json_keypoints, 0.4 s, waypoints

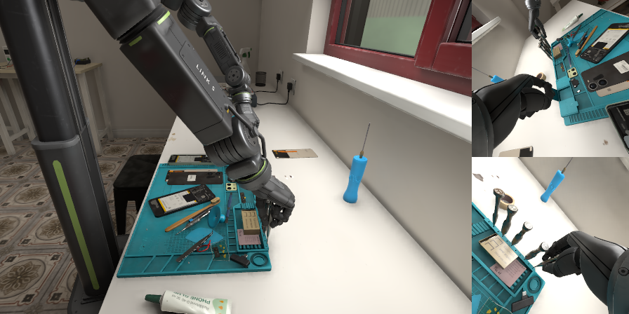R 369 -488 831, -8 0 -100, 100 -3 -8, 1, tips 11 33 105, 21 47 105, 5 46 105, -8 35 52, -18 34 46. L 421 -120 842, -6 0 -100, -13 99 1, 0, tips 28 -65 79, 24 -89 104, 5 -33 54, -8 -32 49, -18 -31 46. Base. Camera 189 -866 1180, 24 86 -45, 96 -26 2
{"right": {"points": [378.7, -488.1, 951.0, 358.1, -487.7, 832.3, 379.0, -488.4, 830.5], "thumb": [11.5, 32.7, 104.7], "index": [20.6, 46.8, 105.3], "middle": [5.2, 45.8, 104.9], "ring": [-8.3, 34.6, 51.5], "little": [-18.1, 33.9, 46.3]}, "left": {"points": [427.9, -119.9, 961.7, 419.9, -109.6, 842.0, 422.4, -129.5, 841.8], "thumb": [27.7, -65.2, 79.1], "index": [23.6, -89.1, 104.2], "middle": [4.6, -33.4, 53.7], "ring": [-7.9, -31.7, 49.4], "little": [-18.2, -31.3, 46.2]}, "base": [0.0, 0.0, 0.000]}

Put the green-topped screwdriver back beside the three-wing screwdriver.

{"right": {"points": [376.1, -489.4, 951.0, 356.7, -488.7, 832.2, 376.7, -489.2, 830.6], "thumb": [13.3, 38.3, 103.0], "index": [19.5, 43.0, 104.1], "middle": [5.2, 44.0, 104.1], "ring": [-8.3, 34.6, 51.7], "little": [-18.0, 34.4, 44.5]}, "left": {"points": [427.7, -120.2, 961.6, 419.7, -109.8, 841.9, 422.1, -129.6, 841.7], "thumb": [27.7, -65.3, 78.9], "index": [24.0, -92.3, 102.3], "middle": [4.6, -33.4, 53.6], "ring": [-7.9, -31.8, 49.3], "little": [-18.1, -31.3, 46.1]}, "base": [-0.2, 0.0, 0.001]}
